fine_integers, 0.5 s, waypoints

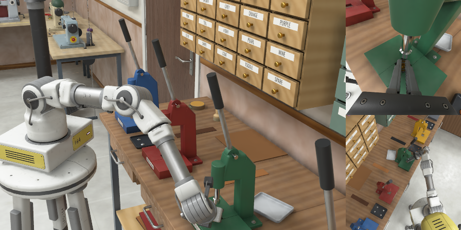R 615 4 43, 0 77 -64, 100 0 0, 9. Camera 871 -983 824, -34 85 -40, 93 37 0
61532,423,4300,-17013,-17002,-7981,932

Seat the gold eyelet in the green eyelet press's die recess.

61532,417,4300,-17113,-16948,-8016,1332
